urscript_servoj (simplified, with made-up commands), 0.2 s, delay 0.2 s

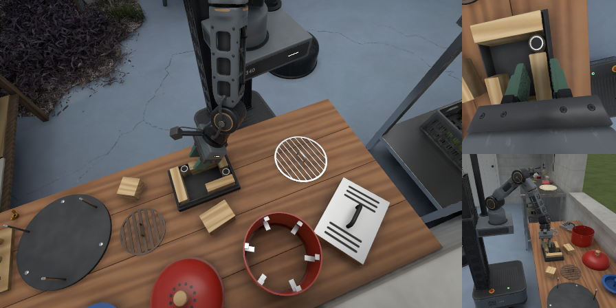R joints 34 43 113 -77 31 -48, 392 -334 815, -6 -56 -83, -100 9 1, 34. Torso joints 491. Base. Camera 742 -362 1434, -46 17 -87, 44 90 -6
servoj([0.5900, 0.7427, 1.9646, -1.3496, 0.5323, -0.8366])
rq_move(164)
set_torso([0.491])
set_base([0.000, 0.000, 0.0000])

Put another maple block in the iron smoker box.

servoj([0.7721, 0.6564, 1.9706, -1.6005, 0.2833, -0.9568])
rq_move(55)
set_base([0.000, 0.000, -0.0005])
